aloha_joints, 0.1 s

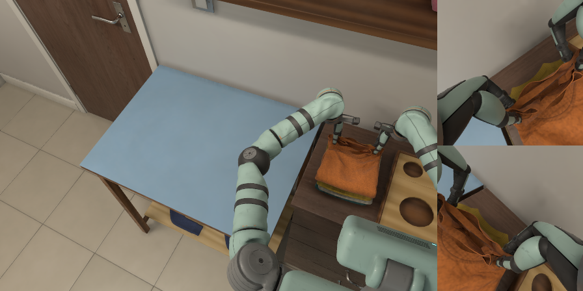R joints 96 17 -46 43 95 -102 74, 661 11 100, -40 19 -90, 92 5 -40, 2, tips 14 25 106, 20 39 105, 4 41 105. L joints 89 43 -54 64 108 -99 73, 658 140 100, -39 -20 -90, -92 1 39, 2, tips 9 -25 106, 18 -39 104, 5 -43 107. Torso joints 160. Base. Camera -82 149 1125, 47 29 -83, 40 -91 -10
[1.554, 0.751, -0.950, 1.113, 1.885, -1.725, 1.266, 0.03, 0.009, -0.025, 0.106, 0.018, -0.039, 0.104, 0.005, -0.043, 0.107, 1.669, 0.305, -0.799, 0.751, 1.661, -1.777, 1.294, 0.02, 0.014, 0.025, 0.106, 0.020, 0.039, 0.105, 0.004, 0.041, 0.105, 0.160, 0.000, 0.000, 0.000]

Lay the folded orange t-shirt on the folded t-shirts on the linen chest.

[1.554, 0.736, -0.954, 1.086, 1.882, -1.724, 1.261, 0.00, 0.015, -0.050, 0.097, 0.016, -0.027, 0.099, 0.004, -0.034, 0.101, 1.676, 0.286, -0.799, 0.706, 1.655, -1.768, 1.269, 0.00, 0.015, 0.049, 0.097, 0.015, 0.027, 0.098, 0.004, 0.036, 0.102, 0.160, 0.000, 0.000, 0.000]
